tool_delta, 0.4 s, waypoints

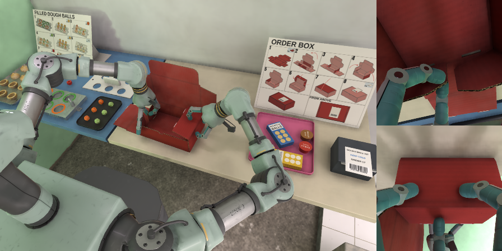R -24 718 620, -58 76 27, -71 -32 -62, 61, tips 0 -40 141, 33 20 141, -33 19 140. L -234 749 720, 2 100 4, -27 5 -96, 72, tips 0 117 123, 5 3 133, -10 -1 137. Base. Camera 1593, -6 76 65, 100 8 0

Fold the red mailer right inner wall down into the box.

R499500506502503500501t500502499i499499497m500501499 L499501506500500500497t500497503i487500493m514503492 B500500500
